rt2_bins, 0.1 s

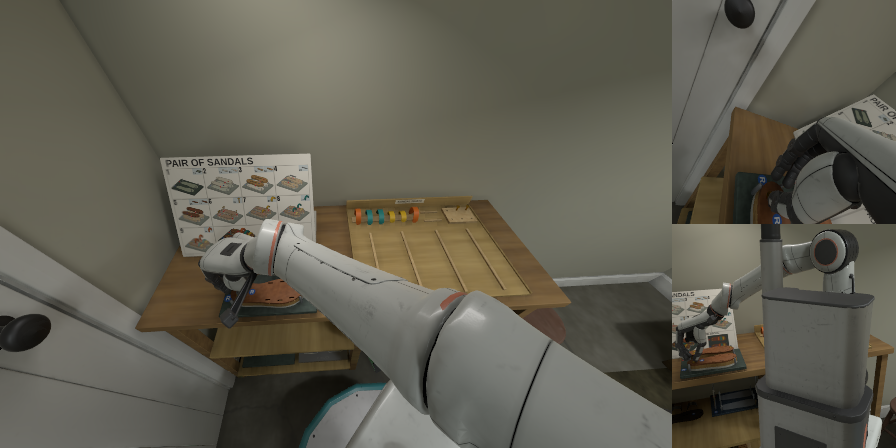R 28 585 871, -5 15 -99, -29 94 16, 13, tips 22 49 177, 33 84 178, 9 84 177, -14 57 93, -31 55 84. Base. Head 43 46. Camera -1 211 1388, 51 47 -72, 68 -73 0

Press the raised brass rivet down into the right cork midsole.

0 133 126 132 128 128 128 233 128 128 128 128 128 128 128 128 128 128 128 128 128 128 128 128 128 128 128 128
